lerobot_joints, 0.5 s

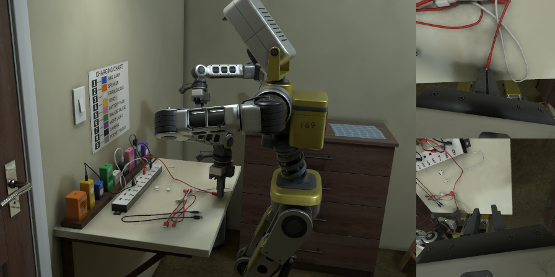R joints 111 76 -109 106 116 -86 27, 376 -312 213, -10 34 -93, 0 -94 -34, 26. L joints 83 7 -119 124 66 -70 108, 219 5 20, 2 -1 -100, -26 -97 0, 1. Torso joints 426. Base. Camera -22 1434 672, 19 -94 -29, -98 -21 3
{"right_j1.pos": 111.4, "right_j2.pos": 75.9, "right_j3.pos": -109.4, "right_j4.pos": 106.0, "right_j5.pos": 115.8, "right_j6.pos": -85.6, "right_j7.pos": 27.3, "right_grip.pos": 24, "left_j1.pos": 83.3, "left_j2.pos": 7.2, "left_j3.pos": -118.8, "left_j4.pos": 123.9, "left_j5.pos": 65.7, "left_j6.pos": -70.2, "left_j7.pos": 108.1, "left_grip.pos": 1, "t1.pos": 425.7, "forward.pos": 0.0, "left.pos": 0.0, "turn_left.pos": 0.0}

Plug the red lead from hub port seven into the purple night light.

{"right_j1.pos": 108.5, "right_j2.pos": 69.3, "right_j3.pos": -113.3, "right_j4.pos": 109.8, "right_j5.pos": 122.8, "right_j6.pos": -79.4, "right_j7.pos": 33.4, "right_grip.pos": 24, "left_j1.pos": 82.6, "left_j2.pos": 26.7, "left_j3.pos": -117.8, "left_j4.pos": 131.7, "left_j5.pos": 60.7, "left_j6.pos": -51.0, "left_j7.pos": 97.1, "left_grip.pos": 0, "t1.pos": 425.5, "forward.pos": -0.1, "left.pos": 0.0, "turn_left.pos": 0.0}
